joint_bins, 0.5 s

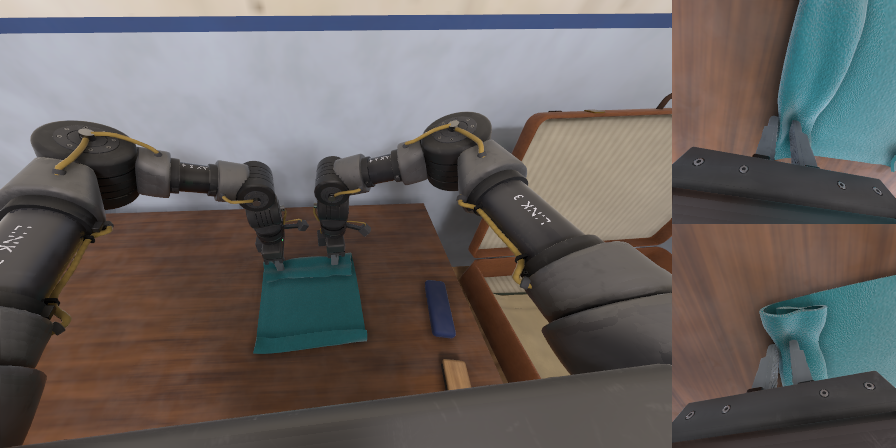R joints 92 2 -115 84 -66 9 82, 502 -40 145, -8 0 -100, -100 -2 8, 17. L joints 94 13 -119 95 -63 7 82, 498 123 145, -8 0 -100, -100 -2 8, 18. Torso joints 698. Base. Head -6 49. Camera 128 -8 731, 66 -7 -75, -10 -100 0

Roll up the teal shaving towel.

130 131 129 152 129 99 147 17 129 130 128 150 128 100 145 18 128 128 128 128 128 128
